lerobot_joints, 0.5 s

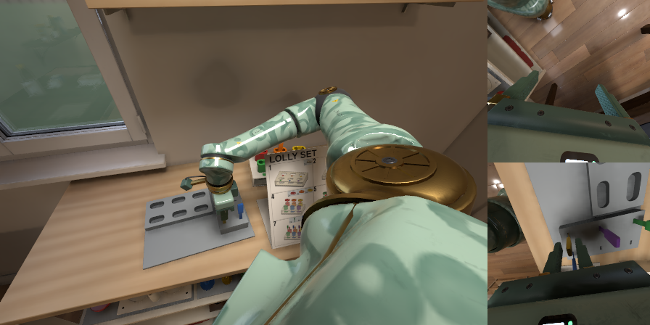R joints 74 69 -95 124 -136 88 -20, 349 -301 903, 0 1 -100, 80 -60 -1, 26. L joints 10 71 -37 105 83 -78 51, 323 430 799, 0 0 -100, 0 100 0, 110. Torso joints 373. Base. Head -54 43. Camera 103 -67 1415, 43 -60 -68, -81 -58 0
{"right_j1.pos": 73.9, "right_j2.pos": 69.2, "right_j3.pos": -94.7, "right_j4.pos": 124.3, "right_j5.pos": -136.2, "right_j6.pos": 87.7, "right_j7.pos": -20.4, "right_grip.pos": 23, "left_j1.pos": 9.8, "left_j2.pos": 71.4, "left_j3.pos": -37.5, "left_j4.pos": 105.4, "left_j5.pos": 82.8, "left_j6.pos": -77.7, "left_j7.pos": 50.8, "left_grip.pos": 100, "t1.pos": 372.5, "forward.pos": 0.0, "left.pos": 0.0, "turn_left.pos": 0.0, "pan.pos": -54.2, "tilt.pos": 42.7}

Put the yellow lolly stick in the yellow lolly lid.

{"right_j1.pos": 73.8, "right_j2.pos": 69.1, "right_j3.pos": -94.7, "right_j4.pos": 124.3, "right_j5.pos": -136.3, "right_j6.pos": 87.7, "right_j7.pos": -20.4, "right_grip.pos": 0, "left_j1.pos": 9.8, "left_j2.pos": 71.3, "left_j3.pos": -37.5, "left_j4.pos": 105.4, "left_j5.pos": 82.8, "left_j6.pos": -77.8, "left_j7.pos": 50.8, "left_grip.pos": 100, "t1.pos": 372.5, "forward.pos": 0.0, "left.pos": 0.0, "turn_left.pos": 0.0, "pan.pos": -54.2, "tilt.pos": 42.7}
